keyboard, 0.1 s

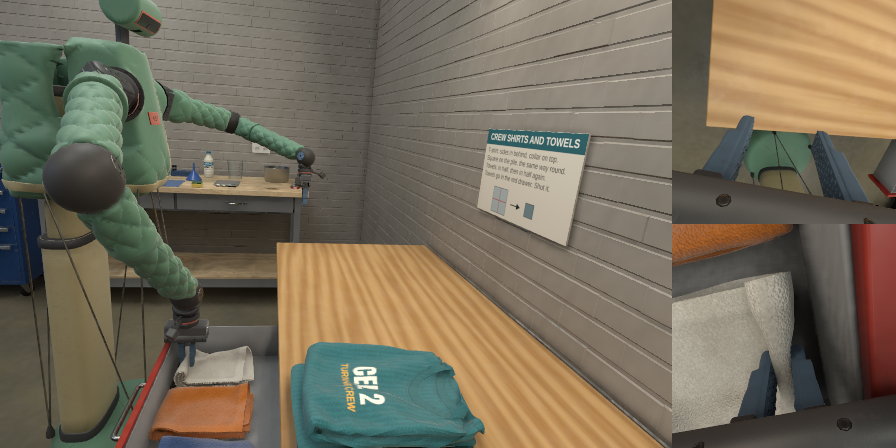R -378 685 1016, -1 100 0, -99 -1 -14, 14. L -121 366 1819, 4 97 -26, 14 -26 -96, 55. Base. Camera 1387, 2 24 97, 100 -7 0

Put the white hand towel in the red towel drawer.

R> x2
